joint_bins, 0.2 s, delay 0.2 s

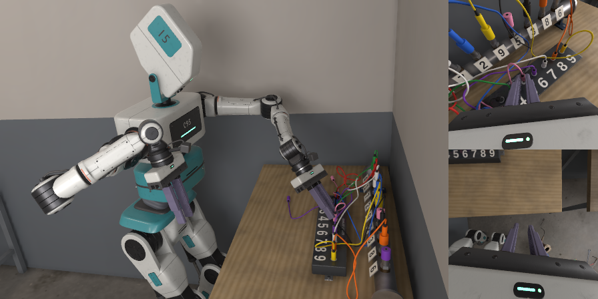R joints 148 89 -117 132 -78 101 -136, 336 -361 1048, 25 0 -97, 0 -100 0, 27. L joints 87 20 -102 81 55 -49 57, 661 19 882, 61 -24 -76, -36 -93 0, 12. Torso joints 344. Base. Camera 943 -1180 1659, -45 81 -39, 89 44 -11

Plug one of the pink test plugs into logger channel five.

128 128 128 128 128 128 128 53 128 128 128 128 128 128 128 0 128 128 128 128
